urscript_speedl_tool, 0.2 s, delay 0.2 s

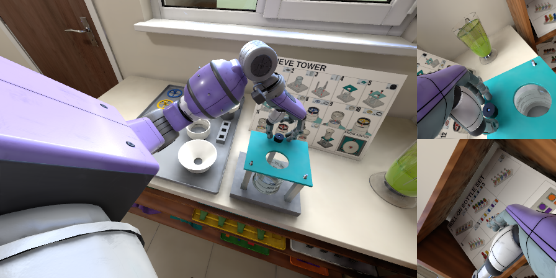R 331 405 -213, 61 0 79, 79 0 -61, 96, tips 15 -12 123, 21 106 124, 4 106 125, -13 107 122. L 204 332 332, 0 100 -1, -100 0 10, 36, tips 16 -21 124, 24 -72 125, 6 -73 125, -10 -40 66. Base. Head 50 46. Camera 499, 0 72 69, 100 0 0

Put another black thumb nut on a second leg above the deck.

speedl(in_tool([0.000, 0.000, 0.000, 0.00, 0.00, 0.00]), a=5) # right
rq_move(0) # right
set_thumb([0.000, 0.000, 0.000]) # right
set_index([0.000, 0.000, 0.000]) # right
set_middle([0.000, 0.000, 0.000]) # right
set_ring([0.000, 0.000, 0.000]) # right
speedl(in_tool([0.008, 0.085, -0.089, 0.00, 0.00, 0.08]), a=5) # left
rq_move(160) # left
set_thumb([0.000, 0.000, 0.000]) # left
set_index([0.000, 0.000, 0.000]) # left
set_middle([0.000, 0.000, 0.000]) # left
set_ring([0.000, 0.000, 0.000]) # left
set_base([0.000, 0.000, 0.00])
set_head([0.00, 0.00])
